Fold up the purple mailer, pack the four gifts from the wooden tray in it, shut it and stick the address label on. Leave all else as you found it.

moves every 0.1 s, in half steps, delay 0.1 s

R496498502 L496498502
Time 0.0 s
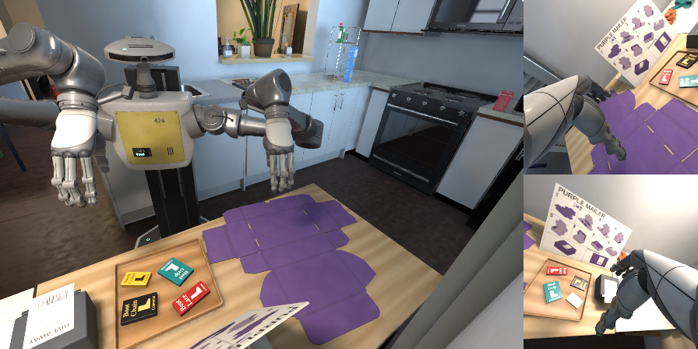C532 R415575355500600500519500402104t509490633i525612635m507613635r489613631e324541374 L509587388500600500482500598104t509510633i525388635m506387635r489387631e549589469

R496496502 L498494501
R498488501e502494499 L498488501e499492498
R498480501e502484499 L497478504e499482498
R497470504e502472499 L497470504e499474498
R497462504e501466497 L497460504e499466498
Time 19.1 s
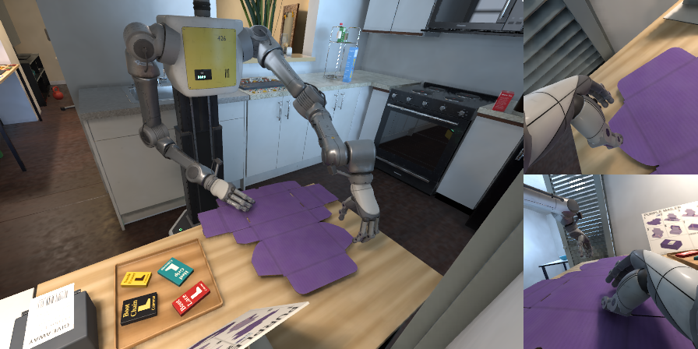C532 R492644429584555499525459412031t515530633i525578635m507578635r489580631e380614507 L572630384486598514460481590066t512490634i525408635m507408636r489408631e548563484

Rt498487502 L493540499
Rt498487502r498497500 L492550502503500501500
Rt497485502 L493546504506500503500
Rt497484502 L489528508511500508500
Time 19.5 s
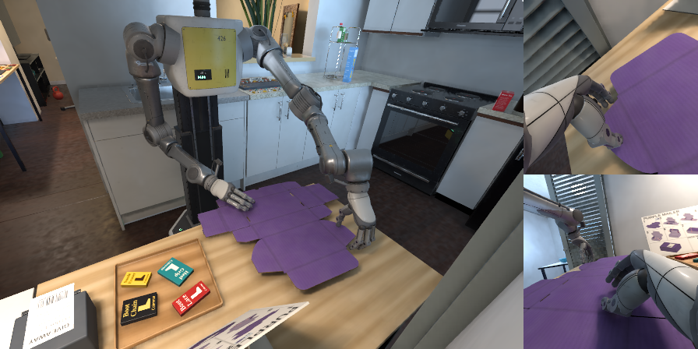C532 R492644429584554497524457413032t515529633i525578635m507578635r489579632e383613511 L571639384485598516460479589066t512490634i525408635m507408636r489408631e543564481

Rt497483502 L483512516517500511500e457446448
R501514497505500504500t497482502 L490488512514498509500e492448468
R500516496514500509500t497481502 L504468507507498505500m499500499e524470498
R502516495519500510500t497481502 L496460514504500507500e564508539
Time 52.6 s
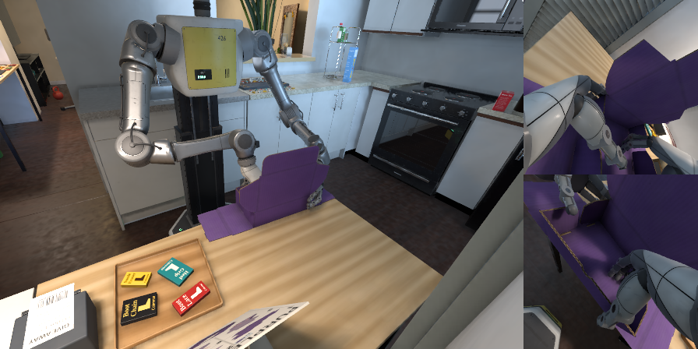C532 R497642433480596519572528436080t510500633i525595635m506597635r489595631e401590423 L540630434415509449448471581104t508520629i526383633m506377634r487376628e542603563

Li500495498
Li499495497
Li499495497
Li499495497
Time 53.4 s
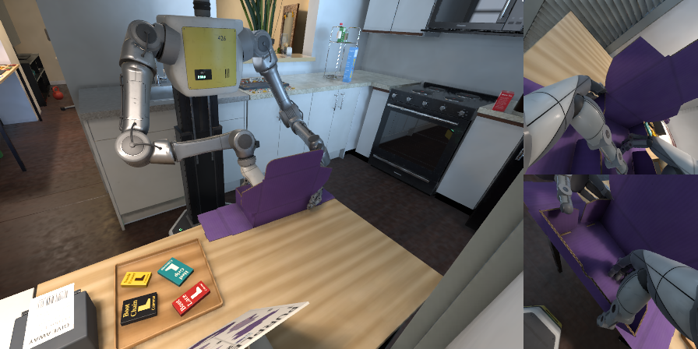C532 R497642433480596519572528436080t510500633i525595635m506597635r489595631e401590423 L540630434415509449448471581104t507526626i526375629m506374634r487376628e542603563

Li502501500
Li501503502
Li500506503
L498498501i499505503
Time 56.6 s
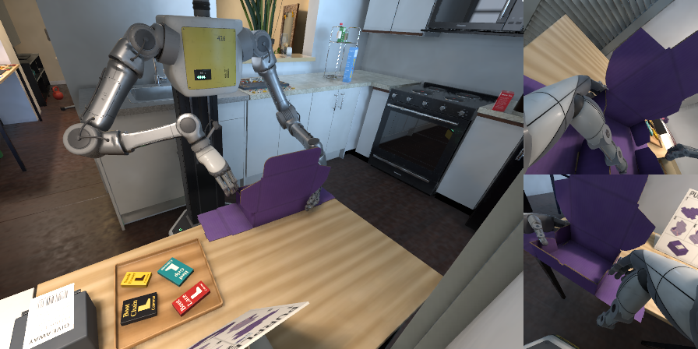C532 R468623429522594527559509420086t510500634i525602635m506602636r489602632e359589432 L538633434415510448448479583104t507523628i526376630m506374634r487376628e538605562

R419506484503514480500
R468504495
hold
hold
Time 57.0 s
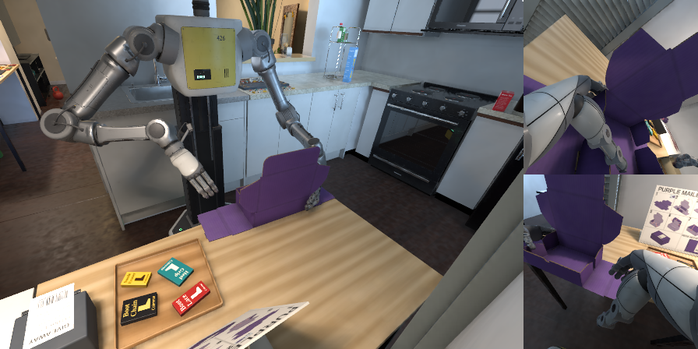C532 R455623426536589527554504416086t510500634i525601635m506602636r489602632e336582445 L538633434415509448448479583104t507523628i526376630m506374634r487376628e538605562

hold
hold
R452522494508512480500t500503500i500497500m500498499r500498500
R404546490514522463500t501506500i500493500m500495499r500495500
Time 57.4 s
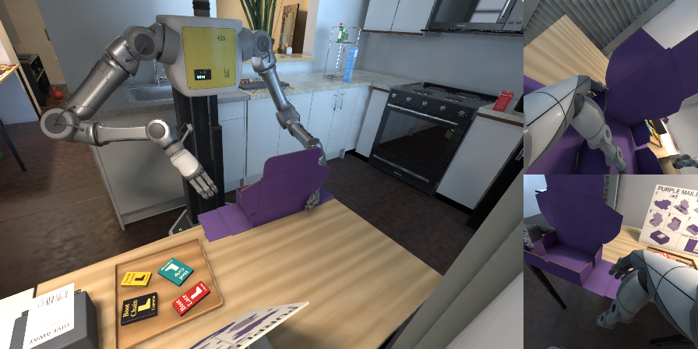C532 R455623426537589527553503415085t510500634i525601635m506602636r489602632e336582445 L538633434415509448448479583104t507523628i526376630m506374634r487376628e538605562

R381566493518526452500t501509500i500490500m500492500r500492500
R396576496517526450500t502510500i500489500m500490500r500490500
R424590498518524452500t502511500i500489500m500489500r500489500
R452598499516522458500t502511500i500489500m500489500r500489500
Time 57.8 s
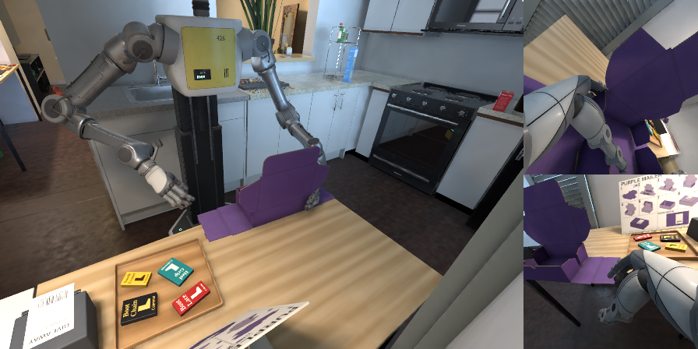C532 R435636425567569528539500408064t512510634i525589635m506592635r489592631e319578471 L538633434415509448448479583104t507522628i526376630m506374634r487376628e538605562

R493600490513514468500t502510500i500495500m500490500r500490500 L498510501492500498500
R526596481508508477500t500503500i500496500m500496500r500495500
R549566476505502488500t500502500m500497500r500497500
R555538480m500499500
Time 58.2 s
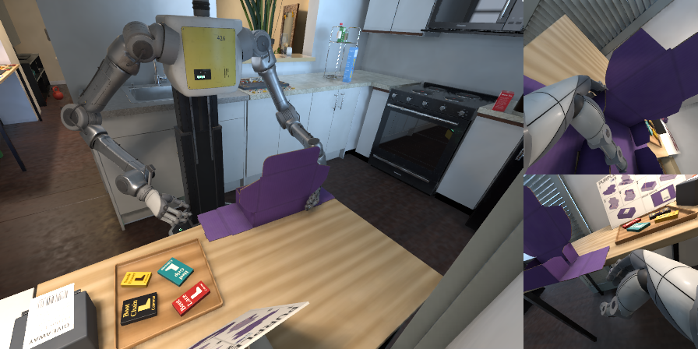C532 R436655422582550527531500405045t514520634i525581635m506581635r489582632e326587480 L538633434415509449448479583104t507523628i526376630m506374634r487376628e538605562

R558518481t500510499i500495500m500497500
R552504483499500503500t500501500i500499500m500499500
R536462487496494509500t500505500i500497500m500498500
R520420491491484514500t499497500i500502500m500501500
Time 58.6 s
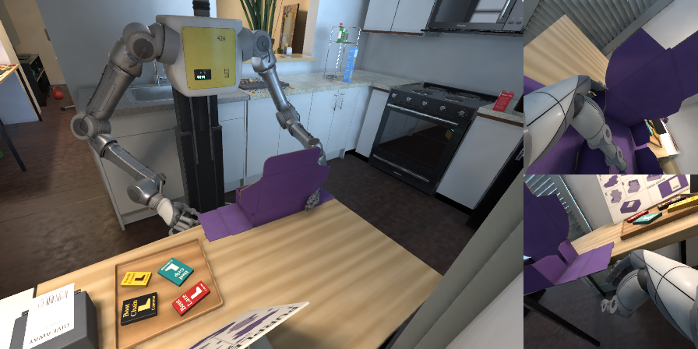C532 R447658419582550528532501405038t514524633i525578635m506579635r489581632e335595475 L538633434415509448448479583104t507523628i526376630m506374634r487376628e538605562

R513410491482474514500t500498500
R515426490472468508500i500503500
R518442491465462503500
R519450490462460500500
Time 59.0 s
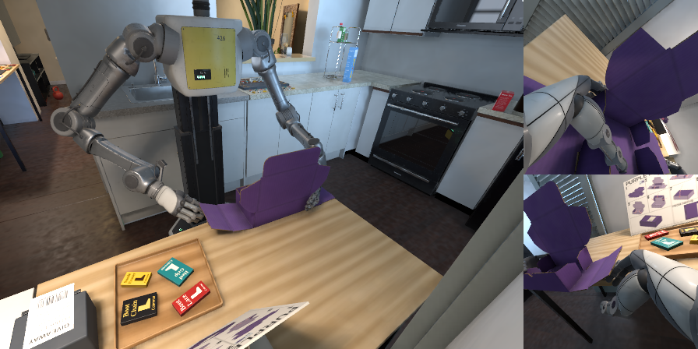C532 R449642417572561533549490413041t514522634i525579635m506580635r489581632e330586462 L538633434415509448448479583104t507523628i526376630m506374634r487376628e538605562

R522456490461458498500
R525462491461458498500
R529466491460458497500i501501501
R532468492460458497500
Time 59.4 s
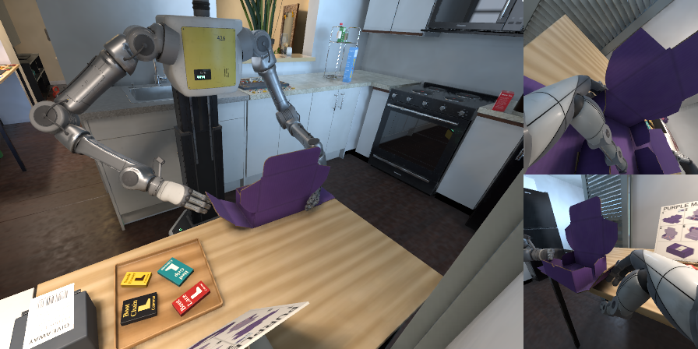C532 R454634415562570534570469436042t514522634i525580635m506580635r489581632e330576445 L538633434415509448448479583104t507523628i526376630m506374634r487376628e538605562

R535470493460458497500
R536472495460460494500i500501500
R544476497462460488500e546488446
R550482500464458483500
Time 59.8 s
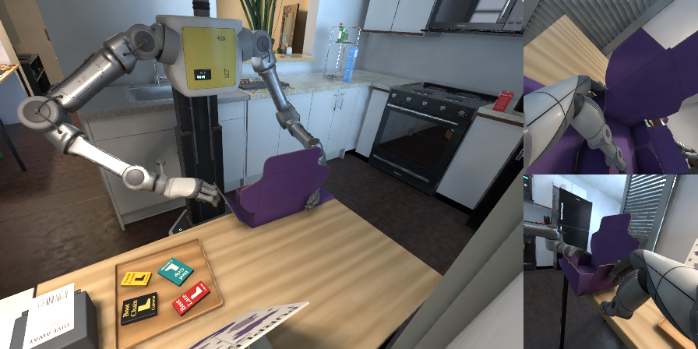C532 R461629413556577530582452470042t514522634i525580636m506580635r489581632e336569430 L538633434415509448448479583104t507523628i526376630m506374634r487376628e538605562

R555484500466458482500
R556486502466458479500
R562490506469458476500
R569500511475460475500
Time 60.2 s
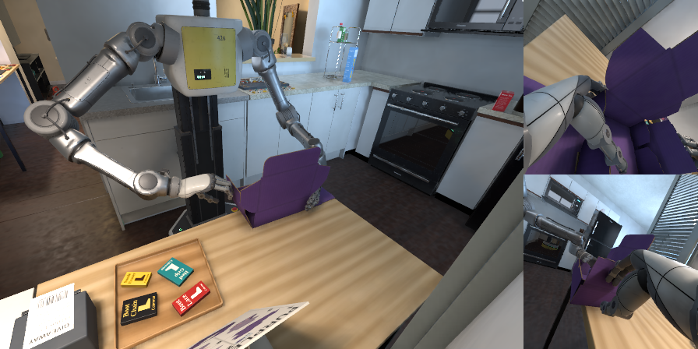C532 R471626413558576527578438508042t514522634i525580636m506580635r489581632e348569421 L538633434415509448448479583104t507523628i526376630m506374634r487376628e538605562

R567506514482466480500
R558512515488474486500i500501499
R542520516494484492500
R532526517497492499500
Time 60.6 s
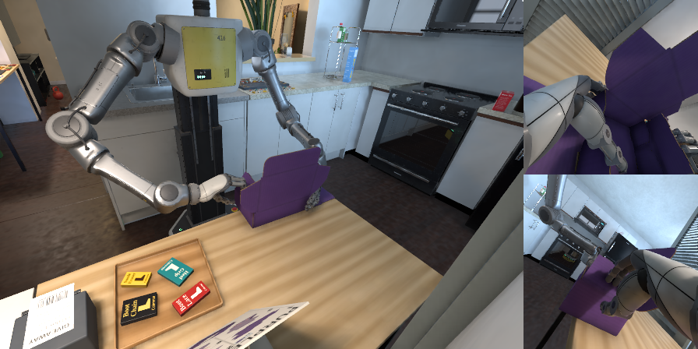C532 R484627416562571532564430532041t514522634i525578635m506580635r489581632e364574416 L538633434415509448448479583104t507523628i526376630m506374634r487376628e538605562

R524528519496498509500
R520526516491500521500i500501501
R516520514482500534500i500499501m501501502
R516518512477500546500
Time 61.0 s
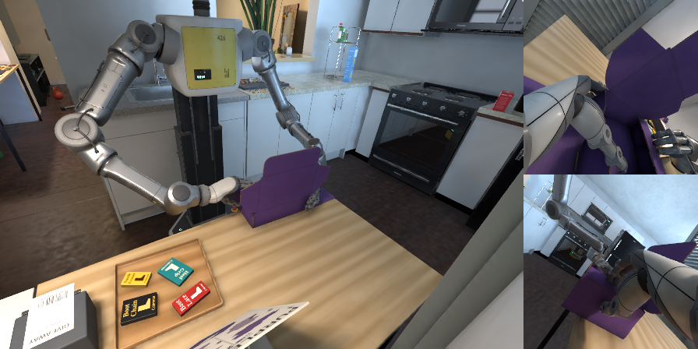C532 R488632419556577530568437537043t514522634i525581635m506581634r489581632e370576414 L538633434415509448448479583104t507523628i526376630m506374634r487376628e538605562

R514520509473500551500
R513526507474500548500m500497501
R512530505477500542500i500498500m500498500
R509532504480500535500m500498500
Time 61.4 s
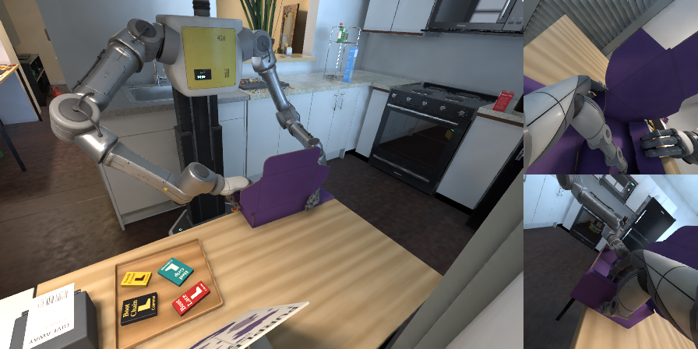C532 R490638420527595514584469545042t514522634i525581636m507581636r489581632e380559401 L538633434415509448448479583104t507523628i526376630m506374634r487376628e538605562

R503520501487500523500
Rm499498499
Ri499499499
hold
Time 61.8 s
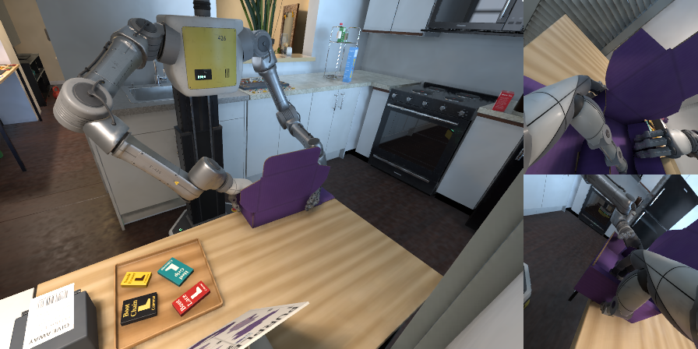C532 R490641420514599507587484547042t514522634i525580636m507580636r489581632e392548395 L538633434415509448448479583104t507524627i526376630m506374634r487376628e538605562

Rr500498500
R499500498t501503500i500501500r500495500
R496500497t501504501m500499500r500495500
R493500495r500494500
R493502495t500503500r500500499
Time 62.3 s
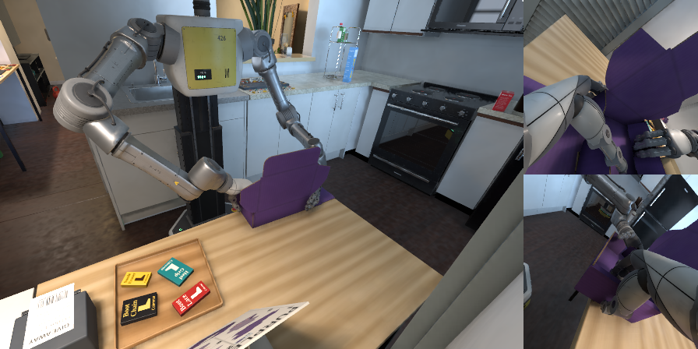C532 R490641420514599507587484547040t514524634i524581635m506580636r489578632e392548395 L538633434415509448448479583104t507524627i526376630m506374634r487376628e538605562

R493502495502502499500t501505500i500501500r500500499
R493500495
R493500495
R494500497t501504500r500499500
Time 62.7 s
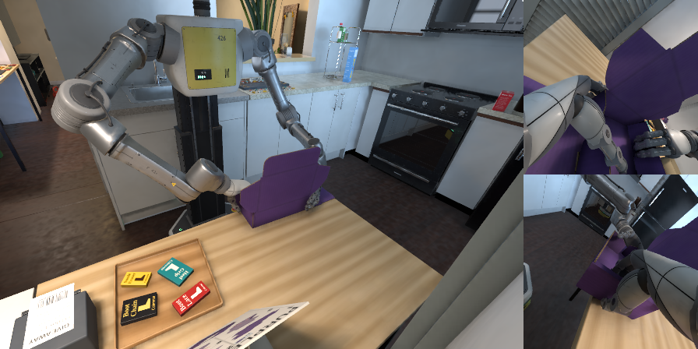C532 R489642419515599508587483546036t515529634i524581635m506581636r489579631e390549395 L538633434415509448448479583104t507524627i526376630m506374634r487376628e538605562

R494500497i500501500r500499500
R493500495499500498500
R493500495t500503500
R493502495502500499500
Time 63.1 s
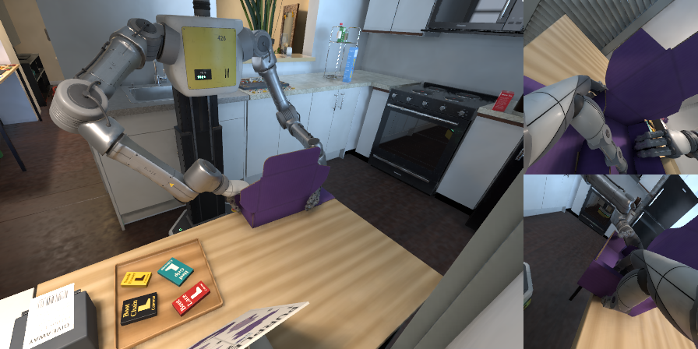C532 R488642418515599508587483546032t516533634i525582635m506581636r489580632e389549396 L538633434415509448448479583104t507524627i526376630m506374634r487376628e538605562

R495500496502500499500t500503500
Rt500503500
hold
Rt500503500
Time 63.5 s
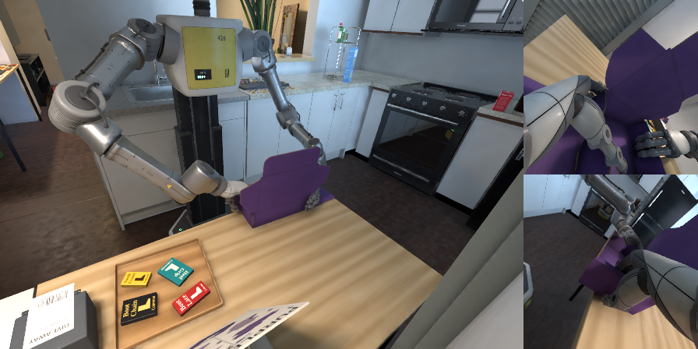C532 R487642418516598509587482547029t516537634i525582635m506581636r489580632e388550396 L538633434415509448448479583104t507524627i526376630m506374634r487376628e538605562

Rt500503500
hold
R500498500501500497500t500503500
R497498499503500494500
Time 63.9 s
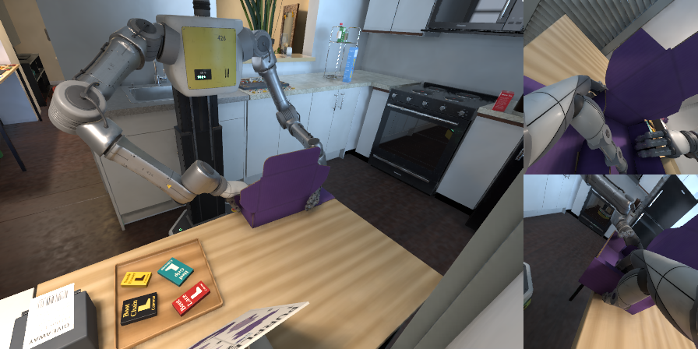C532 R487642418516598509587482547026t517540634i525582635m506581636r489580632e388550396 L538633434415509448448479583104t507524627i526376630m506374634r487376628e538605562

R497500499504500491500t500502500
R497500499504502491500t500503500
R497500499504502491500
R497500499504500491500t500503499i500498500m500497499
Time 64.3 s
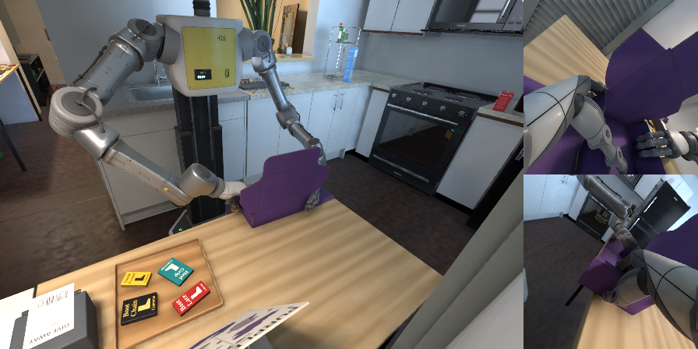C532 R487642418521597511586476546024t517542635i525583635m506581636r489580632e384554398 L538633434415509448448479583104t507524627i526376630m506374634r487376628e538605562

R498500501504500491500t501514494i500491499m500493498r500496499
Rt502524489i499485498m500490497r500495499
R500498500t503527487i499485497m500490497r500494499
R503498501502500499500t502526488m500492498
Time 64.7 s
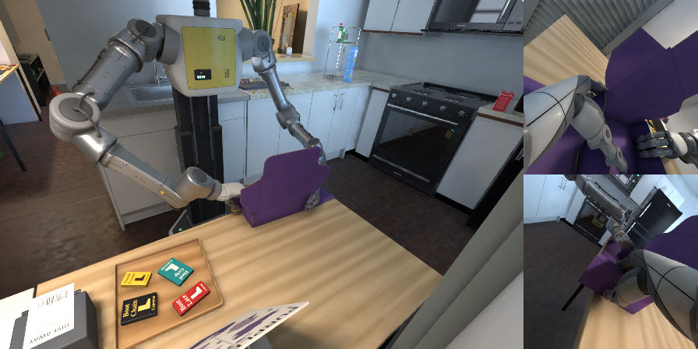C532 R486642417525596513585471545010t518548632i524573634m506574634r489576631e380558401 L538633434415510448448479583104t507524627i526376630m506374634r487376628e538605562

Rt502523488r500497499
Rt501522489i499493498r500497500
R506496506t501523489m500496499r500497500 Lt500502499
Rt501523489 L509500500501502502500t500501500i500501500
Rt501523488r500497499 L522490499510506506500t500499500i500499500
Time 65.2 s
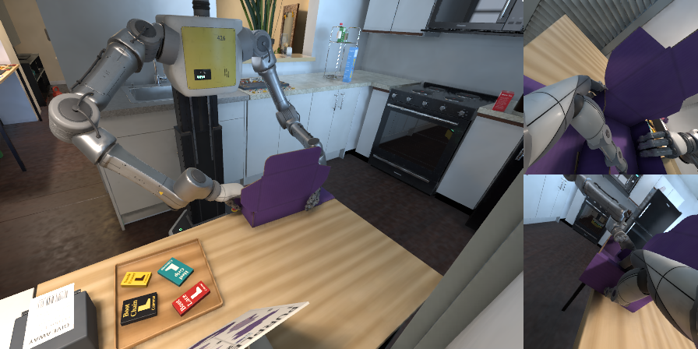C532 R486642417526596514585471545005t519550632i524571634m506571634r489573631e380558401 L538633434415509448448479583104t507525627i526376630m506374634r487376628e538605562

Rt501522489i500491498m500495499r500496499 L543478504516506505500
Rt500521489i500490497 L558472512520506503500t500502499
Rt500521489i500489497 L577476525523506501500t500501500i500501500m500501500r500501500
R497498504t500521489m500494498 L587478535525506496500t501494503i499505502m500506501r501505502
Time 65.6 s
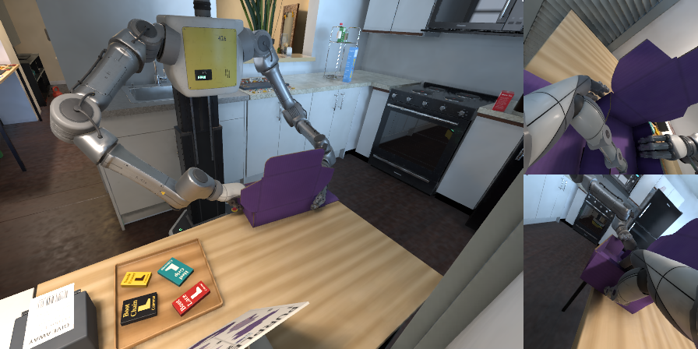C532 R487642417525596514584471545005t519552632i524572634m507572634r489572631e380558400 L546630435413512453452467581104t507524627i526375629m506374634r487376628e548599562

R502498499496496505500t500521489i499489497 L586478551524508481500t501490504i499508503m500509501r501508502
R507494496490490512500t499521489 L572476568520512465500t501490504i499508504m500509501r501508502
R510490493488486516500t499521490 L531472588515510456500t501493503i499507503m500506501
R509492491489484517500t499521490r500497499 L484472602512506455500t501496502m500504501r500503501
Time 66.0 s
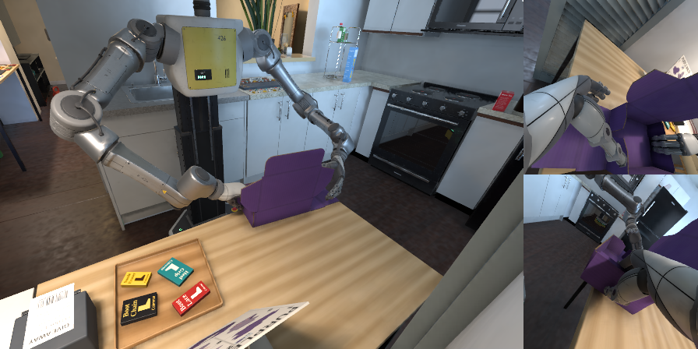C532 R487642417521597512584475548004t519552632i525572634m507571634r489571631e384554398 L562627445413530461452460578104t508515631i525382632m506383635r488383630e561588567

R507496487489482517500t499521490m500495499 L445470597510506454500t500497501i500503501
R507498487489482517500t499521489i499488497 L428470577510506454500
R507502487490484519500t499521489 L407476534510506456500m500501500
R508504489490486519500t499522489 L389480491509504457500
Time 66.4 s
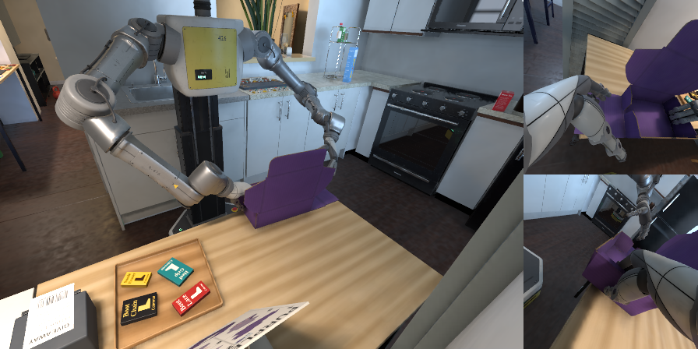C532 R488641414509599506580489559004t519552632i524572634m507571634r489569630e396545394 L556622464426560468443471577104t509511633i525387634m506387635r488386631e562579587

R505506493493492513500t498522489 L376482464509504457500
R501506497t498522489 L374486459508504455500
R496506502t498522489 L373492457510504454500
R496510502498500501500t498522489 L374498454510506454500
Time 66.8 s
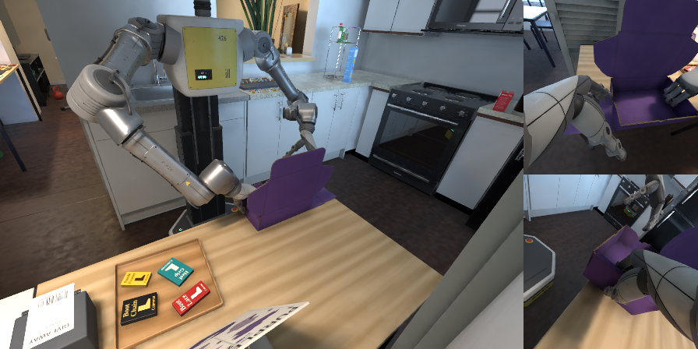C532 R490642413500600502576499564004t519551632i524572634m507570634r489569630e405540393 L535620460448582475437484576104t509510633i525387635m506387635r488386631e551592580

Rt498522489 L376500450510506454500
Rt498522489r500499500 L378504449510506456500
Rt497522489 L376504450510504456500e428540361
Rt497522489 L380504453510504456500e429526366
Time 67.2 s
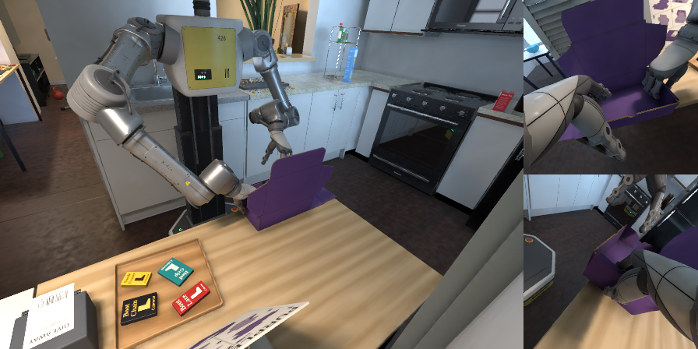C532 R490643413500600502576499564004t519552632i524572634m507570634r489569630e405540393 L512621451477596482437499577104t509510633i525387635m506387635r488386631e537605557

Rt497521489r500498500 L419502471506504469500
Rt497521489 L465500489
Rt497521490
Rt496521490
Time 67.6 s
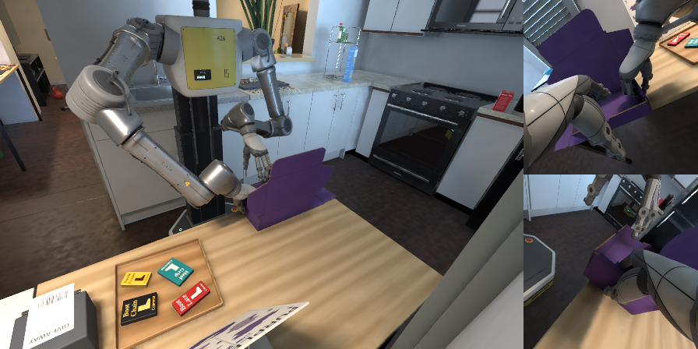C532 R489643412500600502576499565004t519552632i524573634m507571634r489569630e406540393 L496622445498599486439510579104t509510633i525387635m506387635r488386631e527609539

Rt496521490m500496500r500497499
Rt496521489 L500498500
Rt496521489
Rt496521489
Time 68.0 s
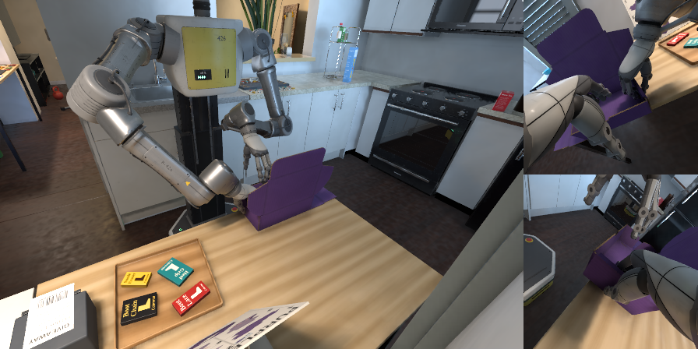C532 R489643413500600502576499564004t519552632i524572634m507571635r489568630e405540393 L496622445497599487439509579104t509510633i525387635m506387635r488386631e527609539

Rt495520490
Rt495520490 L504498503
Rt495520490
Rt495520490
Rt495520490
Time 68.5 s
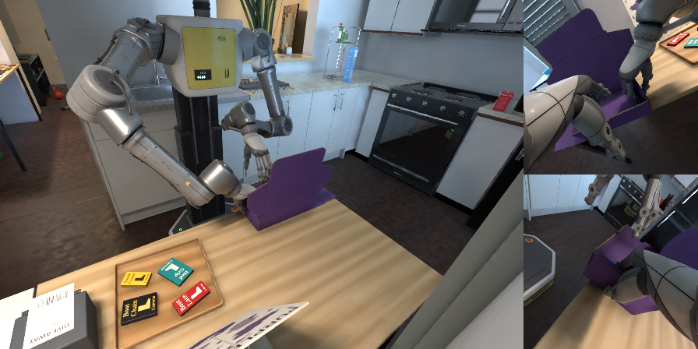C532 R489643413500600502576499565004t519552632i524572634m507571635r489568630e405540393 L496621445497599487439509579104t509510633i525387635m506387635r488386631e527609539

Rt494520490
R496510502t494520490 L480504492499502498500
R496512502t494520490 L439512476499510494500
R496514502t494520490 L415520464499514494500e462502450
Rt494520490i500488497 L423528466499514494500e470500457
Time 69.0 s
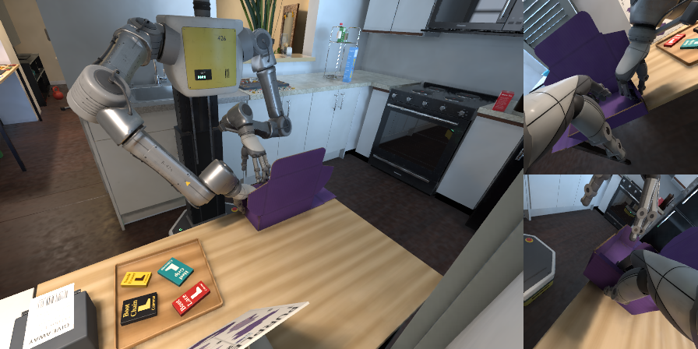C532 R490643413500600502576499564004t519552632i524572634m507571635r489568630e405540393 L491623443499599486442510580104t509510633i525387635m506387635r488386631e524609536

Rt493520490 L450532479498510496500
Rt493519490 L478532493
Rt493519490r500497499 L496528500
Rt493519490 L501524502
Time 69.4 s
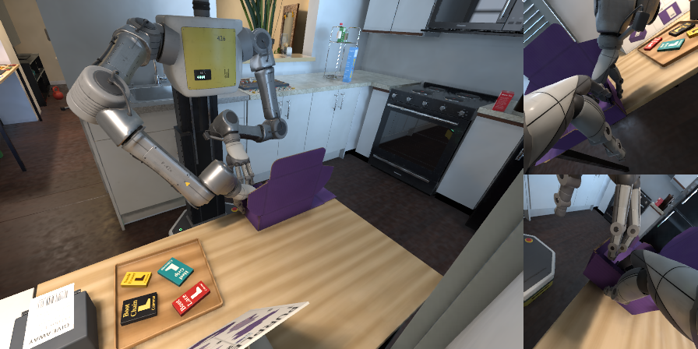C532 R490643413500600502576499564004t519552632i525572634m507571635r489568630e405540393 L480629438501599486448513584104t509510633i525387635m506387635r488386631e520610531

Rt493519491 L503526501i499502501
Rt493519491 L503530501
Rt492519491 L504534500i499506502
Rt492519491 L507536501i498509503
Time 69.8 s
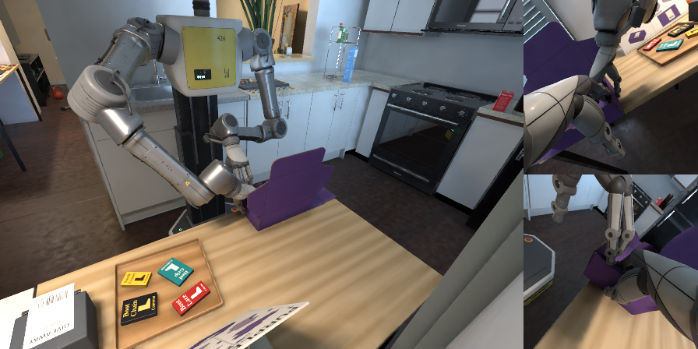C532 R490643413500600501577499564004t519551632i525572634m507571635r489568630e406540393 L479631438502598482448516584104t509510633i526381632m506387635r488386631e520610533

Rt492519491 L507536501i498512504
Rt492519491 Li495516506
Rt492519491r501496499 Li493517506
Rt492518491 Li493515505
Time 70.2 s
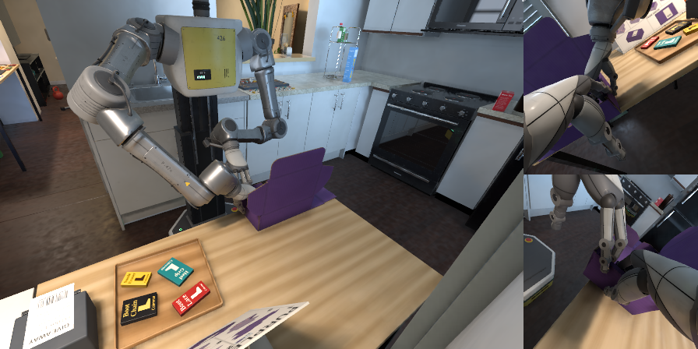C532 R490643412500600502576499564004t519552632i525572634m507571635r489568630e406540393 L479635437502598483449516585104t509511633i531382633m506387635r488386631e520610534

Rt492518491 Li492515504
Rt492518491 L506508506i492515504
Rt492518492 L500504504500498500500i492513503
Rt492517492 L498492501i492506501e502498492
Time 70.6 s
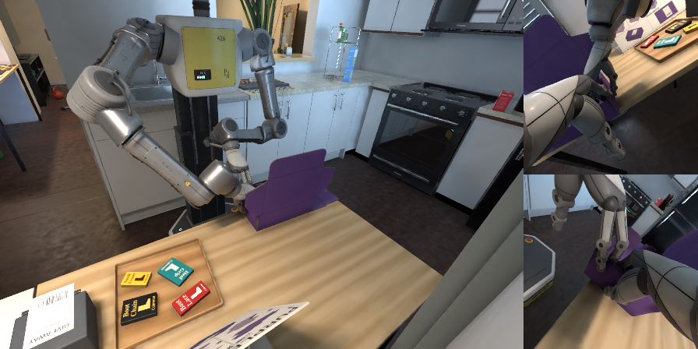C532 R490643413500600502576499564004t519552632i525573634m507571635r490567630e406540393 L479635437501599484449514585104t509510633i528393637m506387635r488386631e520610533

Rt492517492 L500478504503498501500i492501500
Rt492517492 L503464505504496503500i493498499m503500500
Rt492517492i499486497 L506454506i494495498
Rt492517492 L508458507501496502500i495492498
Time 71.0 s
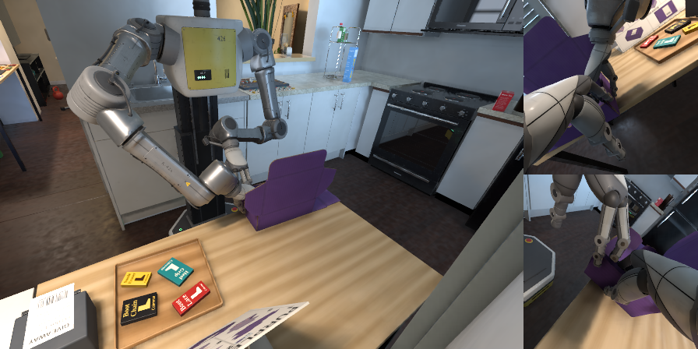C532 R490643413500600502576499564004t519552632i525574634m507571635r490567630e406540393 L479633437501599485449513585101t509510633i524400638m504387636r488386631e520610532

Rt492517492 L511470508i495489497m504500500
Rt492517492r500496498 L510492506i497488496m501500499
Rt492517492 L505508502i503493498m499500500
R496512500t492517492 L501514502i504495499
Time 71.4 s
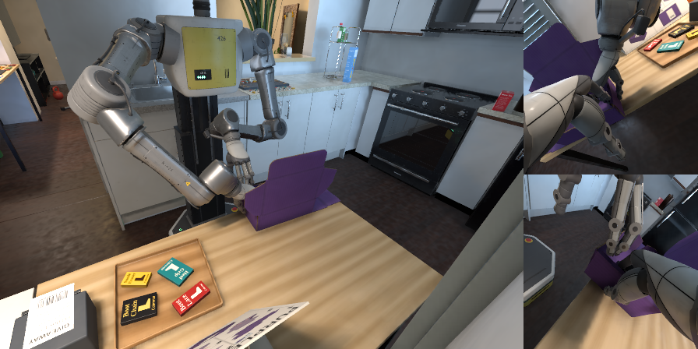C532 R490643413500600502577499564004t519552632i525574634m507571635r490567629e406540393 L480627438500599486447512584104t509510633i519392636m507386635r488386631e519610531

Rt492517492r500497499 L501516502i504496499
Rt492517492 L501514502i503498499
Rt492517492
Rt492517492i499486496 Li502500500
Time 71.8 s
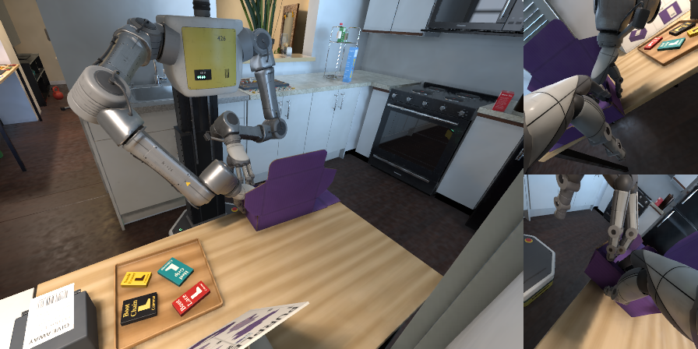C532 R490643413500600502577499564004t519552632i525574634m507571635r490567629e406540393 L480629438501599485447513584104t509510633i524387635m506387635r488386631e519610532

Rt492517492
Rt492517492 Li502501501
Rt492517492
Rt492517492
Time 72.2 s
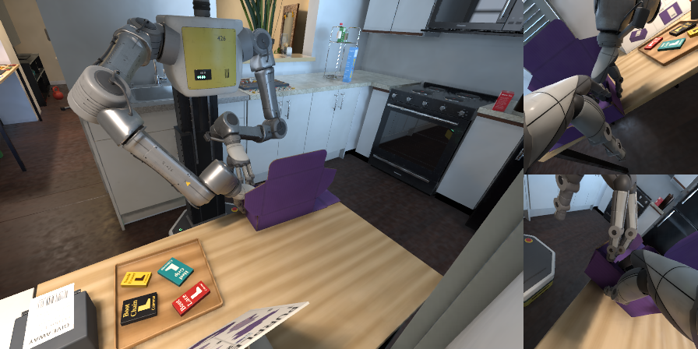C532 R490643413500600502577499564004t519552632i525574634m507571635r490567629e406540393 L480630438501599485447514584104t509510633i525387635m506387635r488386631e519610532

Rt492517492 L499500498503502501500e506496490
Rt492517492 L500488500e509494486
Rt492517492 L504482503503506501500e513494491
Rt492517492 L511486508503512501500i500501500
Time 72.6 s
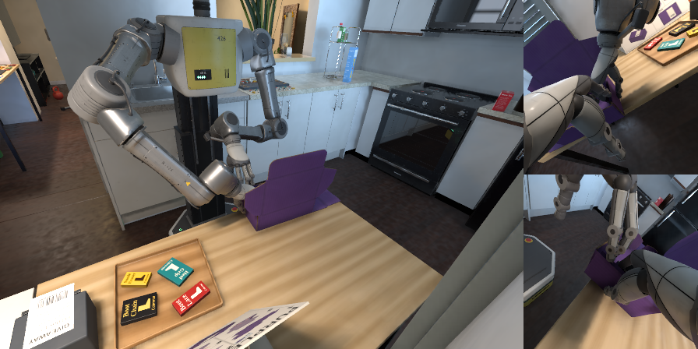C532 R490643413500600502577499564004t519552632i525574634m507571635r490567629e406540393 L480629438501599485448513584104t509510633i526387635m506387635r488386631e520610531

Rt492517492 L512496510502514499500i499500500
Rt492517492 L508508507500510500500
Rt492517492 L504516503
Rt492517492 L501520502
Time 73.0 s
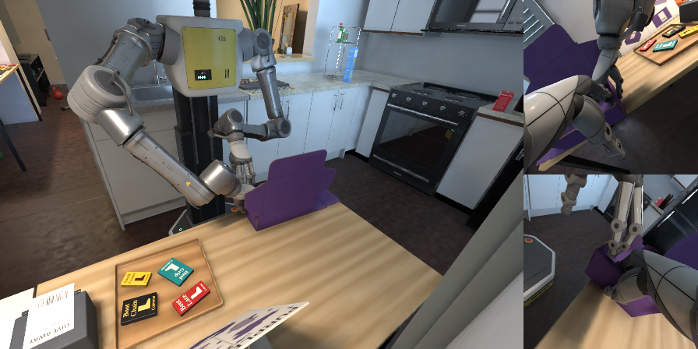C532 R490643413500600502577499564004t519552632i525574634m507571635r490567629e405540393 L482628439500599486455513588104t509510633i525387635m506387635r488386631e525609533

Rt492517492 L500516500
Rt492517492
Rt492517492r500496498
Rt492517492 Li499503501
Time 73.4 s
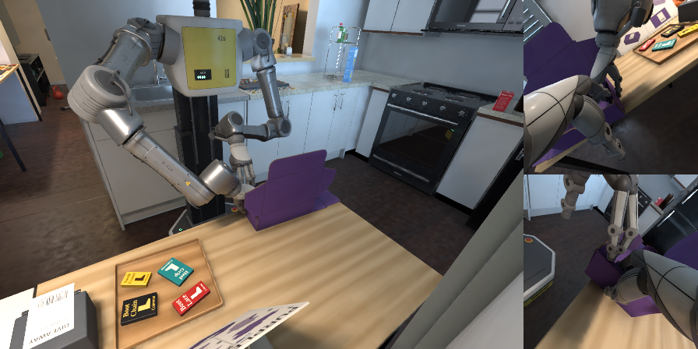C532 R490643413500600502577499564004t519552632i525574634m507571635r490567629e406540393 L482630439500599484455514588104t509510633i525386634m506387635r488386631e525609534

Rt492517492
Rt492517492 Li499503501
Rt492517492r500497499 Li499504501
R496512500t492517492 L501512502
R496514500t492517492 L501518502
Rt493517492 L501522502i500505502
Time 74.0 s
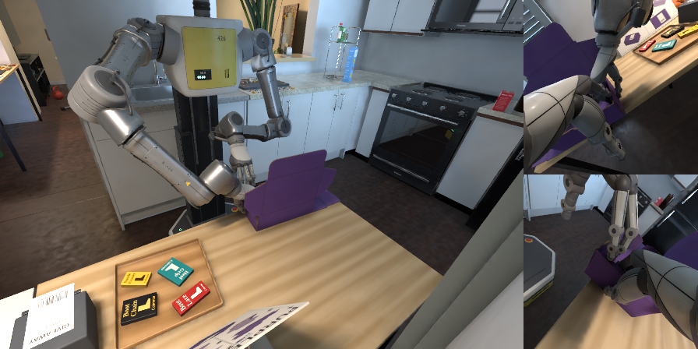C532 R490643413500600502577499564004t519552632i525574634m507571635r489567629e406540393 L482630439500599484455515588104t509511633i525386634m506387635r488386631e525609535

Rt493517492 L503526501
Rt493517492r500496498 L504530500i500508503
Rt493517492 L504536500i499509503
Rt493517492 L504538500i499510503
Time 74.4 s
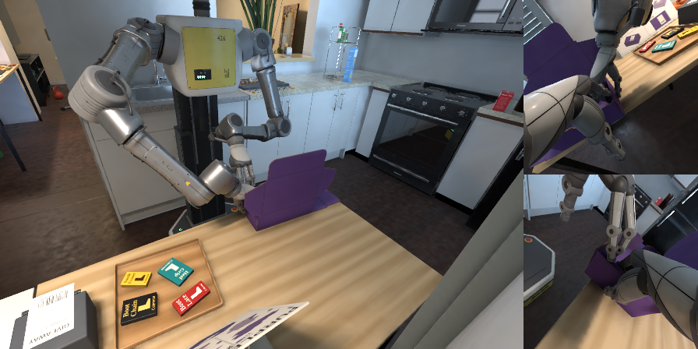C532 R490643413500600502577499564004t519552632i525574634m507571635r489567629e406541393 L482631440501598481455517588104t509511633i525384633m506387635r488386631e525609536

Rt493517492
Rt493517492 Li499513504
Rt493517492 Li498516505
Rt493517492 Li498517505
